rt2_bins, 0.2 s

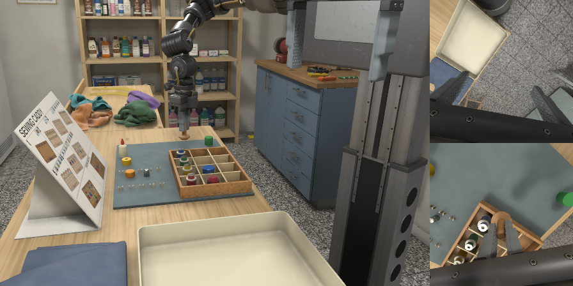R 273 -520 124, 1 -1 -100, -91 -40 -1, 15. L 537 245 446, 0 0 -100, 0 100 0, 110. Base. Camera 928 524 505, -57 -75 -34, -80 60 1

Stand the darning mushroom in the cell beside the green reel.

0 130 165 128 128 128 128 255 128 128 128 128 128 128 0 128 128 128
